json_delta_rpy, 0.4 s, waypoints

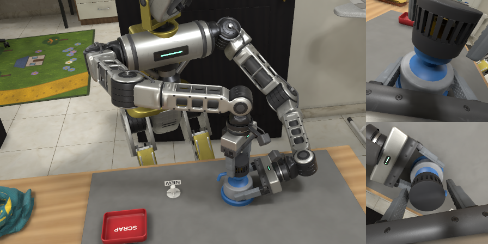R 486 56 130, 1 0 -100, 54 -84 1, 74. L 483 50 48, -26 -92 -29, -96 27 0, 84. Base. Camera 1223 -329 866, -78 25 -58, 34 94 -6

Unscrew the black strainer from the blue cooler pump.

{"right": {"position": {"x": -0.4, "y": 0.4, "z": -0.7}, "rotation": {"roll": 0.3, "pitch": 0.1, "yaw": -38.9}}, "left": {"position": {"x": 0.0, "y": 0.0, "z": -2.0}, "grip": 0.67}, "base": {"forward": -0.1, "left": 0.0, "turn_left": 0.0}}
